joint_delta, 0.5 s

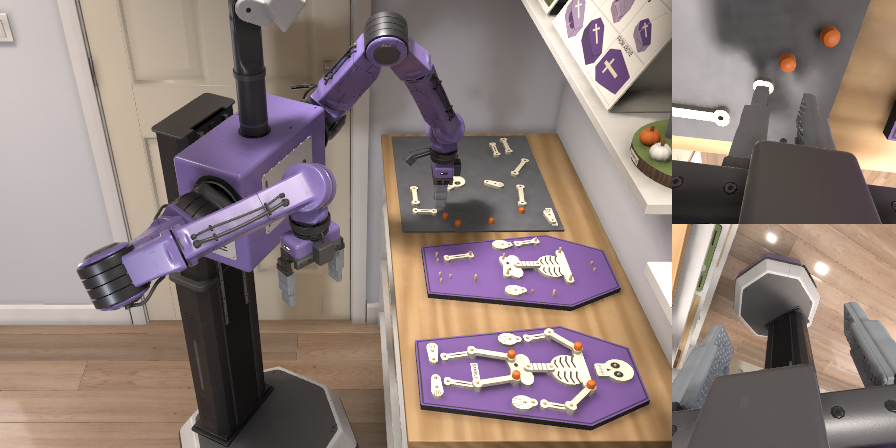R joints 154 73 58 128 76 128 -149, 343 -268 286, 0 0 -100, -38 -93 0, 94. L joints 148 -7 -35 133 57 -36 -35, 331 402 66, 1 0 -100, 45 -89 0, 26. Torso joints 740. Base. Camera 866 -1117 1146, -39 71 -59, 88 48 -1

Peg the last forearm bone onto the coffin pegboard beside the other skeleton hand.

R500501500501499500500500 L509545486559518579368500 B500500500
